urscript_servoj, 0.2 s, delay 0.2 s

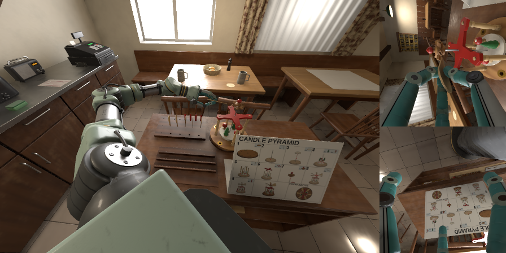R joints 105 45 -75 116 -121 138 114, 402 -204 391, 0 0 -100, 0 100 0, 142, tips 0 -82 147, 71 41 147, -71 41 147. L joints 49 78 -55 87 -39 46 125, 563 406 294, 66 -68 -30, -59 -24 -77, 0, tips 0 10 147, 6 -4 146, -6 -5 146. Torso joints 449. Base. Head 48 44. Camera 80 62 668, 48 53 -70, 74 -67 0
servoj([1.8318, 0.7806, -1.3051, 2.0262, -2.1036, 2.4022, 1.9894]) # right
rq_move(0) # right
set_thumb([0.000, -0.082, 0.147]) # right
set_index([0.071, 0.041, 0.147]) # right
set_middle([-0.071, 0.041, 0.147]) # right
servoj([0.8499, 1.3661, -0.9653, 1.5202, -0.6836, 0.8048, 2.1848]) # left
rq_move(254) # left
set_thumb([0.000, 0.010, 0.147]) # left
set_index([0.006, -0.004, 0.146]) # left
set_middle([-0.006, -0.005, 0.146]) # left
set_torso([0.449])
set_base([0.000, 0.000, 0.0000])
set_head([0.8344, 0.7749])

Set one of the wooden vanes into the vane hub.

servoj([0.8172, 1.3534, -0.9521, 1.5366, -0.6327, 0.7583, 2.1646]) # left
rq_move(255) # left
set_thumb([0.000, 0.000, 0.142]) # left
set_index([-0.004, 0.003, 0.139]) # left
set_middle([0.005, 0.003, 0.139]) # left
set_base([0.000, 0.000, -0.0002])
